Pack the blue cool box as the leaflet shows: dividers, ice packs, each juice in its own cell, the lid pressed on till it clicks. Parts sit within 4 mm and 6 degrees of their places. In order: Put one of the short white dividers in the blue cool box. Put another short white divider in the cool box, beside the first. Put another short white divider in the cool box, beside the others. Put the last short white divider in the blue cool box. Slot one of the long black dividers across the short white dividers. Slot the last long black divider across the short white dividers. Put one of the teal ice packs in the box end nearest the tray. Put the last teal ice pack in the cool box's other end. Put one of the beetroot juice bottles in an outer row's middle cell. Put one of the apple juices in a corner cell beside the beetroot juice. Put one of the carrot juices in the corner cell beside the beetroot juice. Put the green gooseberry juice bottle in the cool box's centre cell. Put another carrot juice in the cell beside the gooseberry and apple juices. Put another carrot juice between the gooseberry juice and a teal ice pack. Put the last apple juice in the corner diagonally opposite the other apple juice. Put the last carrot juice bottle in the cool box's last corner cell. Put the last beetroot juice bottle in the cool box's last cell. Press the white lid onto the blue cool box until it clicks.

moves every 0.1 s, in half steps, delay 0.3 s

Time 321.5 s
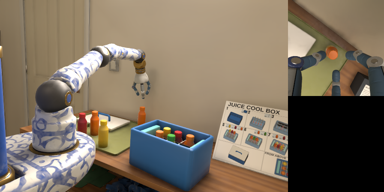C512 R502570591514595529590499457047t500468647i527516646m473516647e449512505

R501520499
R501544499
R501560499
R500564497
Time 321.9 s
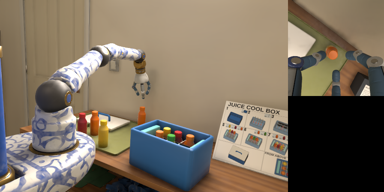C512 R503570591514595529590500457047t500468647i527516646m473516647e449512505

R500556497
R501544499t500503500i498499500m502499500
R501538499t500505499i495497499m505497499
R500534500t500502500i499499500m502499500
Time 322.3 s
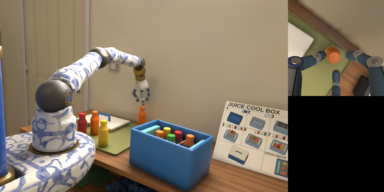C512 R503583591514595529590500457047t500468647i527515646m473516647e447515506

R499520499
Rt500499500
R500498500
Rt500503500i498499500m502498500
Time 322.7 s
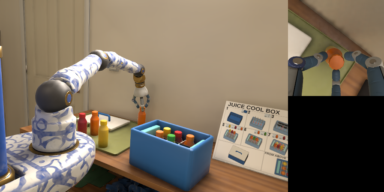C512 R503592591514595529590500457040t500472647i524514646m476514646e447517507

Rt500505500i496498500m504497500
Rt500505500m504497500
Rt500505500i496498500m504498500
Rt500505500i500501500m505498500
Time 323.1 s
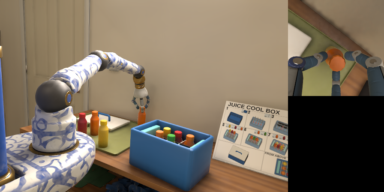C512 R503592591514595529590500457037t500474647i524513646m477513647e447517507

Rt500501500i499500500m501500500
Rt500510495i486492494m514492493
Rt500518491i475486487m523486486
Rt500519491i475485486m525485485
Rt500518491i476486486m524486486
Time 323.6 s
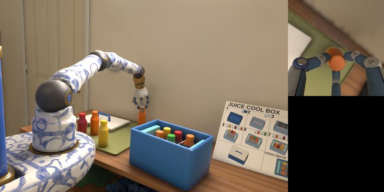C512 R503592591514595529590500457031t500478647i522513647m480512647e447517507

hold
Ri476486485m525487485
Rt500519490i475485485
R500494500t500520490i474485484m526486484
R500476500m527485484
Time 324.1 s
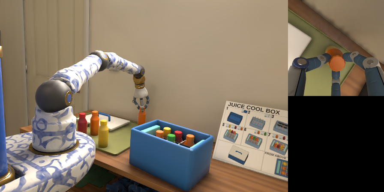C512 R503592591514595529590500457029t500479646i521512646m481511646e447517507

R500454500t500521489i474484483m528485482
R500432497503500500500i473484483
R500416497504500499500t500523488i472483481m530484480
R499400499506500497500t500525486i469481478m533483477e494462489
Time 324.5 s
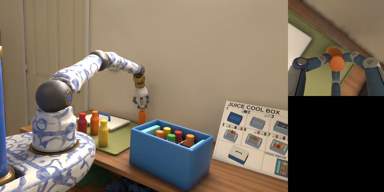C512 R503588591514595529590500457028t500479646i520512646m480511646e447515507

R499394499506500497500e493466487
R500394497504500499500
R503398489504500499500
R515420459
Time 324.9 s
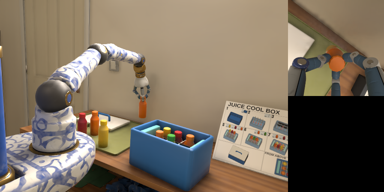C512 R503569591515593532590500457028t500479646i520512646m481511646e446507503

R525448426501500499500
R531474407
R532492399
R532500399496500501500
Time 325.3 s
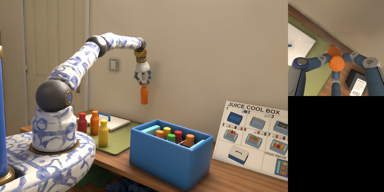C512 R505550585517592535590500457028t500480646i520512646m481511646e444495496

R531500398
R534498398
R534496398497500500500
R534498398496500501500
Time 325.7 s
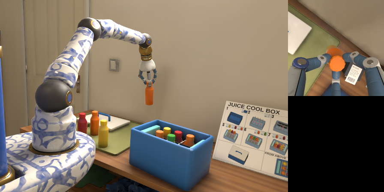C512 R512548563516592535590500457028t500480646i520512646m481511646e441481484

R534498398e506474460
R534498398496500501500
R534498398
R534498398497500500500
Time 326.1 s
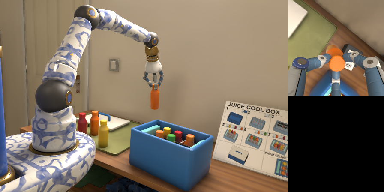C512 R519548540515593534591500458028t500480646i520512646m481511646e442473473

R534498398497500500500
R534498398496500501500
R534498398
R532498399497500500500
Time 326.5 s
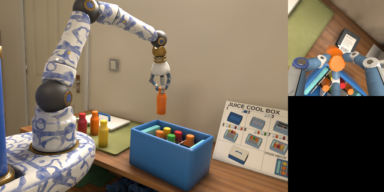C512 R526548517515593533591500458028t500480646i520512646m481511646e445468463

R532498399497498500500
R535496399
R534498398496500501500
R532498399
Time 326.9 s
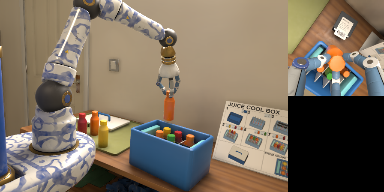C512 R533548494515594531591500459028t500480646i520512646m481511646e448466456

R531498404
R525498421497500500500
R518498442
R510498470
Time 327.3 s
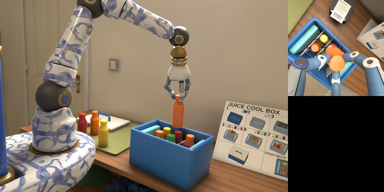C512 R540547472514594530591500459028t500480646i520512646m481511646e454466452

hold
hold
hold
R501512501494500503500e510510518
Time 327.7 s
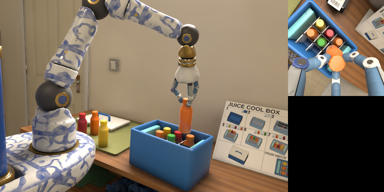C512 R544547461514595529591500459028t500480646i520512646m481511646e457467451

R503528503490500507500
R503550503
R500564500
R497554497
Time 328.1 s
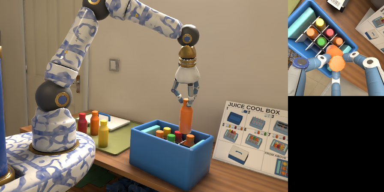C512 R544550461512596527591500459028t500480646i520512646m481511646e459469454

R499540499
R499532499
R500524500
R500514500
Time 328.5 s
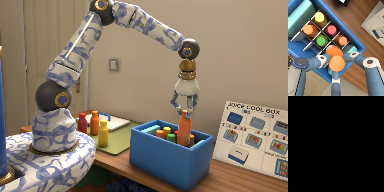C512 R544562462510596525591501459028t500480646i520512646m481511646e463472457

hold
hold
hold
R500522500
